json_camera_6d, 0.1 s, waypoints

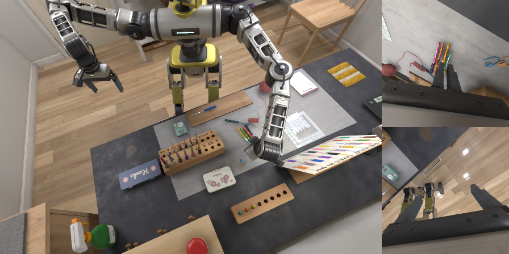R -358 -163 796, 10 48 87, -99 0 12, 110. L 283 80 831, 9 -2 100, -80 59 8, 8. Base. Camera 835, -10 -48 -87
{"right": {"position": [-0.358, -0.163, 0.796], "rotation": [-0.059, 0.879, -0.473, -0.993, -0.004, 0.116], "gripper": 0.110}, "left": {"position": [0.283, 0.080, 0.831], "rotation": [0.589, 0.807, -0.040, -0.803, 0.590, 0.085], "gripper": 0.008}, "base": [0.000, 0.000, 0.000]}

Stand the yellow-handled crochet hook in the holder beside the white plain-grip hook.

{"right": {"position": [-0.358, -0.163, 0.796], "rotation": [-0.059, 0.879, -0.473, -0.993, -0.004, 0.116], "gripper": 0.110}, "left": {"position": [0.281, 0.080, 0.841], "rotation": [0.600, 0.799, -0.039, -0.794, 0.601, 0.090], "gripper": 0.009}, "base": [0.000, 0.001, -0.001]}
